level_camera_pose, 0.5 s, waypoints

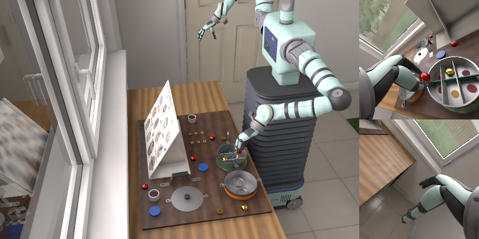R 139 895 2015, 0 100 0, -99 0 -14, 81, tips 13 -10 103, 18 89 104, 3 90 105. L 227 1035 1124, -20 98 -6, 77 19 61, 11, tips 13 -23 105, 13 -57 105, 6 -37 58. Base. Camera 1954, -3 61 80, 100 4 0
R535724754500600500401500486081t500500500i500500500m500500500 L557759531480598494577519561011t500500500i500500500m500500500 B500500500

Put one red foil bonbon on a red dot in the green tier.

L557767530480598492572520566000t501495499i501505499
